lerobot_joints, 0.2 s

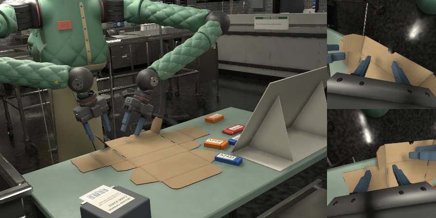R joints 77 38 -96 103 85 -68 49, 726 -66 70, -6 22 -97, -27 94 23, 60. L joints 78 45 -107 114 71 -41 89, 675 65 35, 14 -48 -87, -24 83 -50, 60. Torso joints 764. Base. Camera 1934 -336 504, -88 38 -28, 42 91 -6
{"right_j1.pos": 76.8, "right_j2.pos": 38.2, "right_j3.pos": -96.2, "right_j4.pos": 103.3, "right_j5.pos": 84.7, "right_j6.pos": -67.9, "right_j7.pos": 48.7, "right_grip.pos": 55, "left_j1.pos": 77.9, "left_j2.pos": 45.1, "left_j3.pos": -106.7, "left_j4.pos": 113.6, "left_j5.pos": 70.6, "left_j6.pos": -40.9, "left_j7.pos": 89.2, "left_grip.pos": 54, "t1.pos": 763.7, "forward.pos": 0.0, "left.pos": 0.0, "turn_left.pos": 0.0}

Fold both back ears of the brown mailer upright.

{"right_j1.pos": 78.5, "right_j2.pos": 34.8, "right_j3.pos": -97.2, "right_j4.pos": 96.7, "right_j5.pos": 84.0, "right_j6.pos": -71.7, "right_j7.pos": 46.4, "right_grip.pos": 55, "left_j1.pos": 77.9, "left_j2.pos": 45.1, "left_j3.pos": -106.7, "left_j4.pos": 113.6, "left_j5.pos": 70.7, "left_j6.pos": -40.9, "left_j7.pos": 89.2, "left_grip.pos": 54, "t1.pos": 763.6, "forward.pos": 0.0, "left.pos": 0.0, "turn_left.pos": 0.0}
